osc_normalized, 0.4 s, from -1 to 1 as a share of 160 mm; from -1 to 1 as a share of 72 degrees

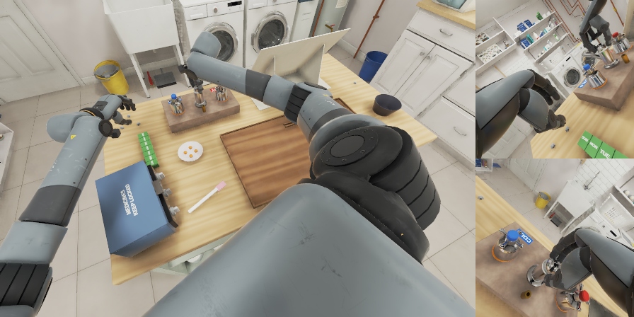R 727 -358 140, 1 1 -100, 99 -17 1, 33, tips 17 22 123, 26 71 125, 6 71 125, -13 40 67. L 745 -79 148, 33 -33 -89, -62 63 -47, 32, tips 17 -23 124, 26 -71 125, 6 -71 124, -15 -71 121. Base. Head -40 57. Camera 104 -46 634, 42 -36 -83, -65 -76 0

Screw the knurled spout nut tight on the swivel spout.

[0.001, -0.002, -0.002, -0.002, 0.000, 0.027, 0.37, 0.002, 0.016, 0.000, 0.000, -0.016, 0.000, 0.000, -0.027, -0.006, 0.000, 0.000, 0.000, 0.001, -0.002, -0.002, 0.000, 0.000, 0.000, 0.34, 0.000, 0.000, 0.000, 0.000, 0.000, 0.000, 0.000, 0.000, 0.000, 0.000, 0.000, 0.000, 0.000, 0.000, 0.000, 0.000, 0.000]
